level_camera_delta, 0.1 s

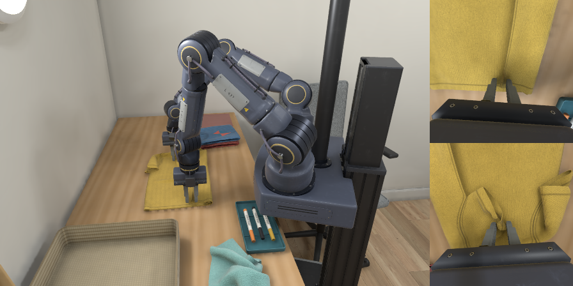R -178 674 1232, 0 100 0, -100 0 -8, 22. L -96 674 928, 0 100 0, 100 0 9, 20. Base. Camera 1473, -1 44 90, 100 2 0

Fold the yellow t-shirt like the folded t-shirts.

R493491497500500500505 L490493499500500500504 B500500500
